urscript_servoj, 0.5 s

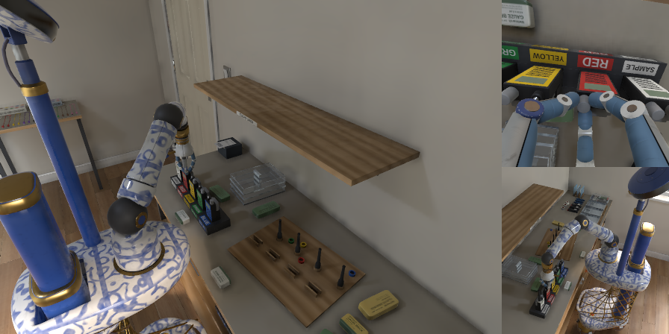R joints -34 48 31 79 -26 60 3, 389 441 148, 0 0 -100, 39 92 0, 13, tips 0 -16 146, 12 6 147, -12 6 147. Torso joints 527. Base. Camera 14 -806 915, 43 74 -51, 86 -52 -2
servoj([-0.5962, 0.8303, 0.5451, 1.3863, -0.4582, 1.0519, 0.0557])
rq_move(232)
set_thumb([0.000, -0.016, 0.146])
set_index([0.012, 0.006, 0.147])
set_middle([-0.012, 0.006, 0.147])
set_torso([0.527])
set_base([0.000, 0.000, 0.0000])

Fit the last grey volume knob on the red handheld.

servoj([-0.5924, 0.8204, 0.5490, 1.3875, -0.4545, 1.0614, 0.0472])
rq_move(218)
set_thumb([0.000, -0.020, 0.146])
set_index([0.015, 0.007, 0.147])
set_middle([-0.016, 0.008, 0.146])
